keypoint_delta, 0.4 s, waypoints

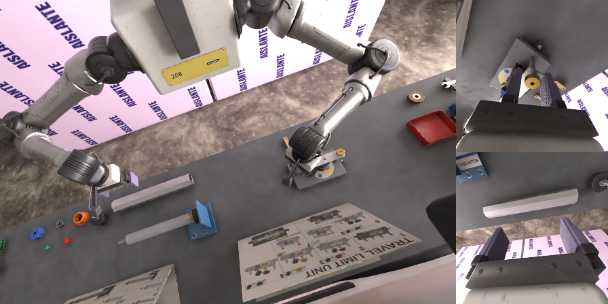R -477 628 215, 0 100 0, -96 0 -29, 94. L 121 735 287, 0 100 0, -70 0 71, 35. Base. Camera 851, -16 89 44, 98 18 0

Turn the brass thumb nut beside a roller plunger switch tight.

R500500500 L499500499485500452517500549 B500500500
